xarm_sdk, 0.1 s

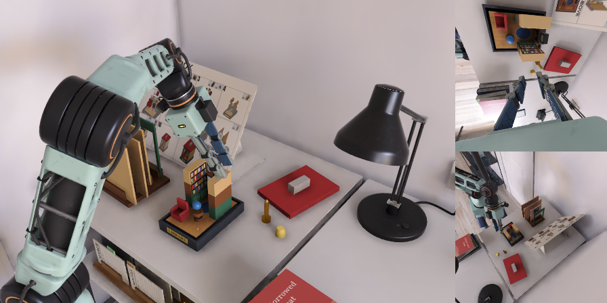R 463 89 206, 33 -21 -92, 82 54 17, 30. Base. Camera -19 -599 817, 48 67 -57, 80 -60 -3
arm.set_servo_cartesian([462.9, 89.2, 206.0, 169.4, 20.5, 119.4])
arm.set_gripper_position(186)
base.move(0.0, 0.0, 0.0)

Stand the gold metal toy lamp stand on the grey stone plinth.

arm.set_servo_cartesian([499.1, 69.0, 187.7, 170.6, 12.8, 110.5])
base.move(0.0, 0.1, 0.0)
